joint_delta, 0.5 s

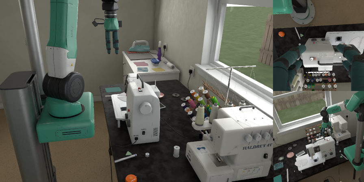R joints -55 6 104 0 70 -35, 273 304 534, 0 0 -100, 0 100 0, 63, tips 18 -33 153, 18 46 152, -18 61 148, -18 -46 152. Torso joints 928. Camera 179 -853 795, 17 90 -40, 98 -19 0

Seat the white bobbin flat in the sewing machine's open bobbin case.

R500500500500500500444t500518494i500460493m500487499r500542493
